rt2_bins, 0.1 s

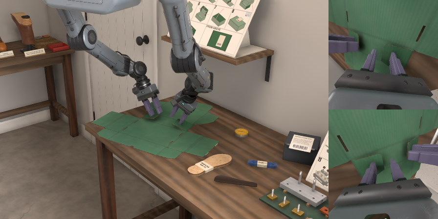R 433 -59 39, 10 45 -89, 0 89 45, 40. L 434 58 38, 0 -46 -89, 0 89 -46, 40. Base. Camera -1021 -898 850, 77 48 -42, 53 -85 0

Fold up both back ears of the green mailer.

0 127 119 137 120 123 125 145 128 138 136 136 128 128 147 128 128 128
